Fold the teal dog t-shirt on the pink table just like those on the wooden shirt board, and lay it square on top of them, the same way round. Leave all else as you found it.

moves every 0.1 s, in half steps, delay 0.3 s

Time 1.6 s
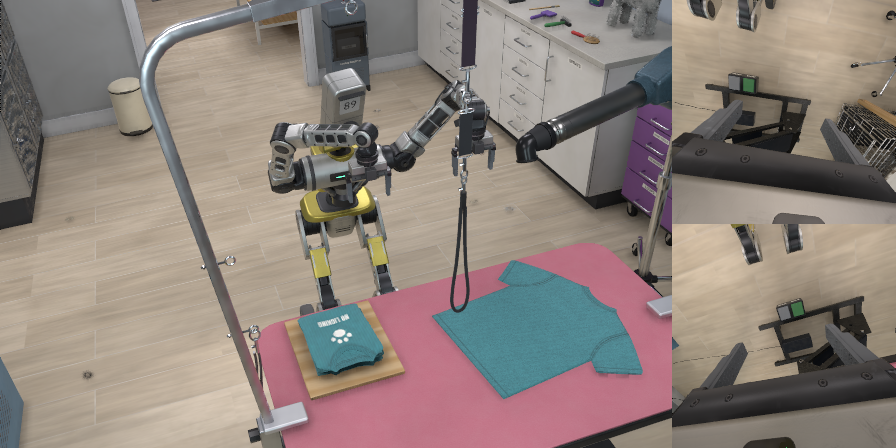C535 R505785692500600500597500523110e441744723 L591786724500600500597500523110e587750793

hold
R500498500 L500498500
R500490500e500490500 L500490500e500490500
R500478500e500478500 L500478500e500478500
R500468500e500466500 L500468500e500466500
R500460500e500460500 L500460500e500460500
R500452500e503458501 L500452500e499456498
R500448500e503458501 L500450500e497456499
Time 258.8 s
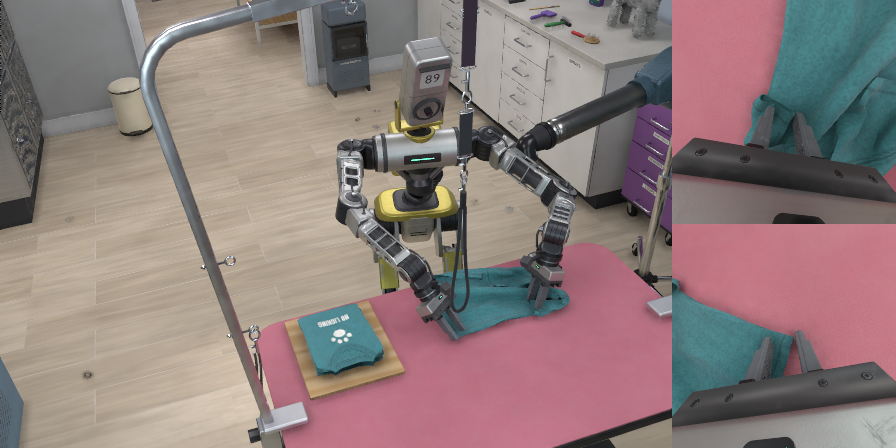C535 R558822574553576463442500419031e491769654 L613821598478595480469512594027e647785676

R500502500501500502490 L499500503500500500490
R500502500500500500491 L498500505500500500491
L497502508
R499504498498500501495 L498502510500500500495
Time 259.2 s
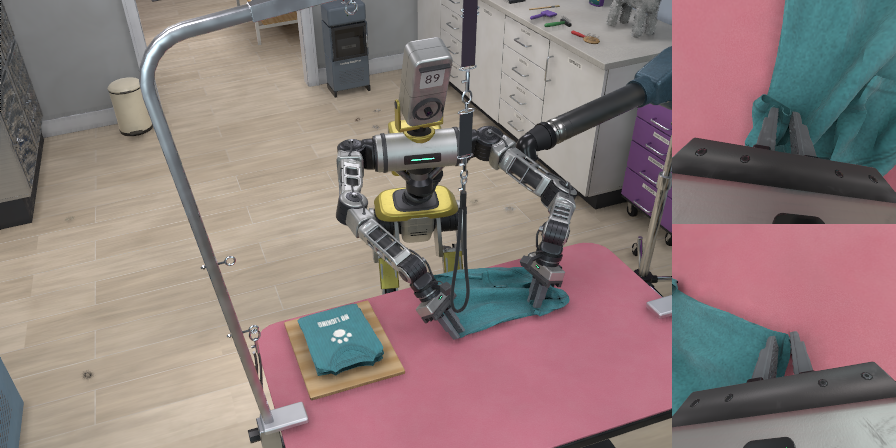C535 R558822573552577463442500419019e491769654 L613821598478595480468512594017e647785676

R499504498498500501495 L498502510
L496502511
L495502509
R499502498 L499500507
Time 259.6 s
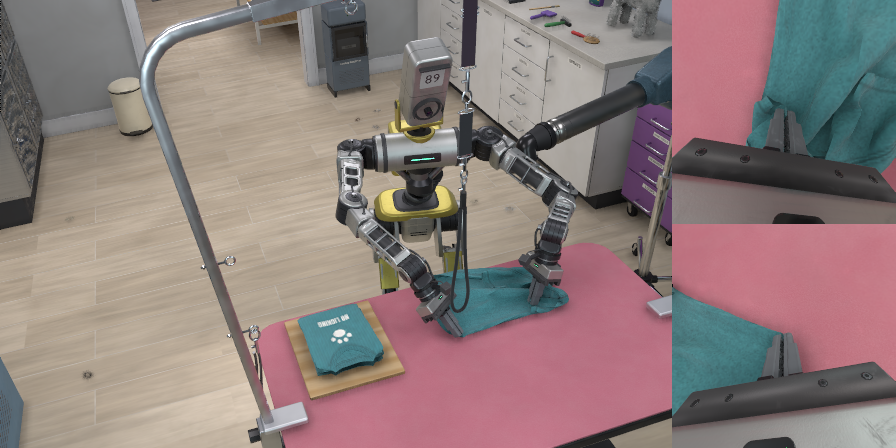C535 R558822574553576462442500418003e491769654 L613821600478595480469513594004e648785677

R499498498 L500492500
R498494496 L502480495
R500490496 L502472490
R503486497 L502470490
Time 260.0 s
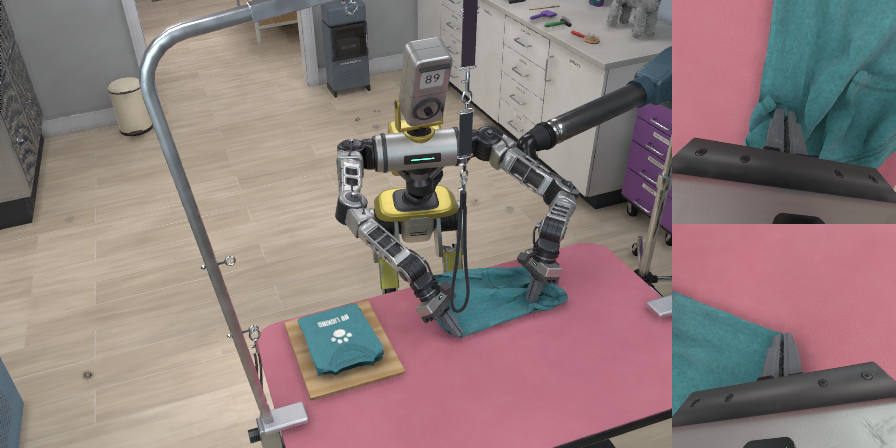C535 R558822574553576462442500418003e491769654 L612821602478595480469513594004e650786678

R503486497 L500472491
R501488497 L500474491
L502484495
L501494497
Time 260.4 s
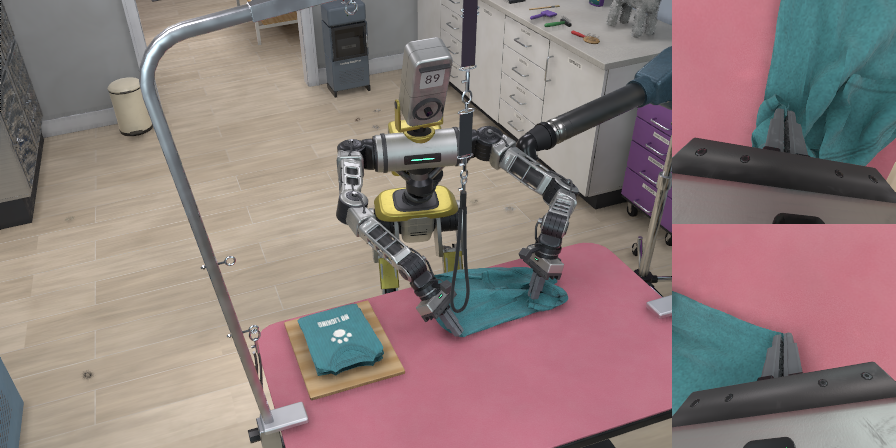C535 R558820573552576462442500419003e491768654 L613816600478595480469512594004e649783677

R500500500
hold
hold
hold
R498500496498504496500 L507492481497486508500
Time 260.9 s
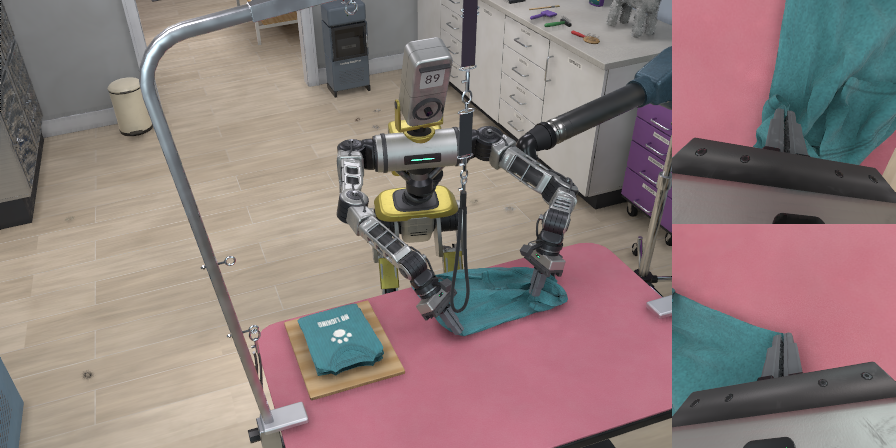C535 R558818572552576462442500419003e492767654 L613813599478595480469512594004e648781675

R497500493498506495500 L512486464495474518500
R493500490495508494500 L515482456494468520500
R493500490494508492500 L515484456493468519500
R493500490492508493500 L518486457493468519500
R495502489494508492500 L517490459493466519500
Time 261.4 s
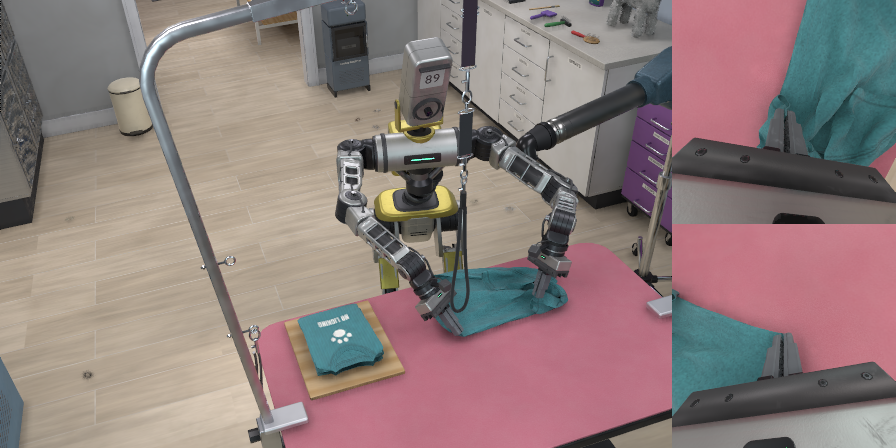C535 R558818572553574460440500420003e491768654 L614811594473593475457511589004e647781675

R495500489495508494500 L517490459494466520500
R495500489495506494500 L517492459494468520500
R494498487492506493500 L517494459493468519500
R494500487492508493500 L515498460492468517500
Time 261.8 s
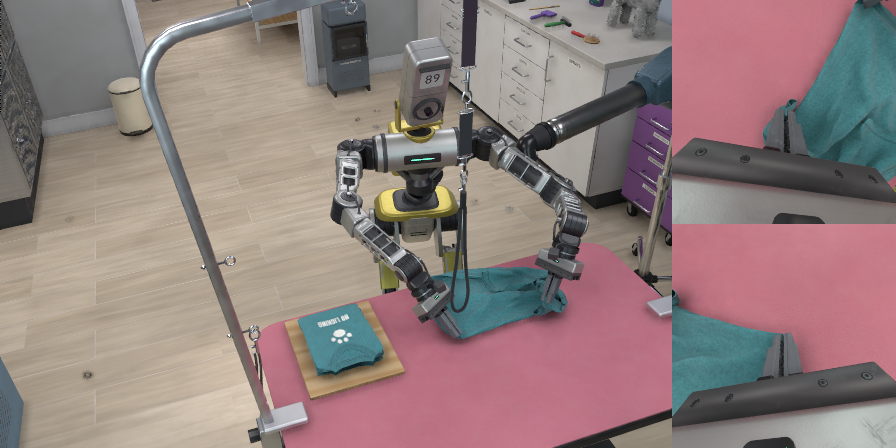C535 R557818569555569453435500424003e487768654 L618808585468587464435507576004e646780674

R494500487493510494500 L516500462489470514500
R494500487493510494500 L517502461484474509500
R494500487493510494500 L518504463483476506500
R493502485493512494500 L517504464482476504500
